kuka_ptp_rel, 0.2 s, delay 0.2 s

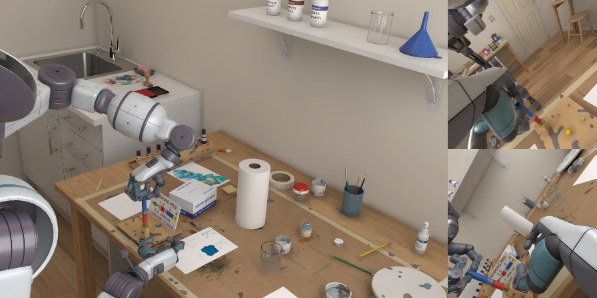R joints 14 5 -17 123 9 -22 83, 615 17 857, 53 85 -4, 85 -53 -6, 21, tips 24 29 133, 25 87 135, 8 55 93. L joints 126 30 -111 90 126 -103 -136, 637 134 929, -7 1 -100, 97 -22 -7, 0, tips 25 -43 132, 28 -72 135, 9 -55 79. Torso joints 421. Base. Camera -171 -1099 1854, 61 66 -44, 75 -66 5

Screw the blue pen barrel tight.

R: GRIP(21.4)
L: PTP_REL {A1 -0.01, A2 -0.17, A3 0.08, A4 0.49, A5 -1.16, A6 -0.56, A7 -1.45}
L: GRIP(0.0)
